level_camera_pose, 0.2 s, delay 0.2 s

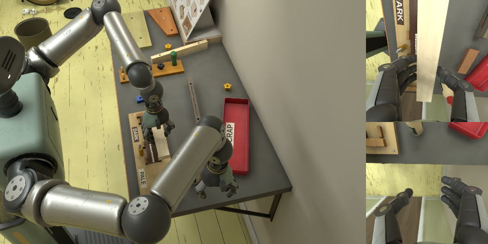R 59 971 533, -1 100 2, 95 0 30, 60, tips 0 -39 145, 23 38 147, 0 38 147, -23 38 147. L -135 992 786, 0 100 2, 97 -1 24, 34, tips 0 26 144, 23 -26 146, 0 -26 146, -23 -26 146. Base. Camera 1132, -4 76 65, 100 5 0
R515743383499600502595500530060t500500500i500500500m500500500r500500500 L466748447500600502597499524034t500500500i500500500m500500500r500500500 B500500500

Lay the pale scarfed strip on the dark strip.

Rt500499500 L461759427500600501598500522019t500476491i500516496m500516496r500516496
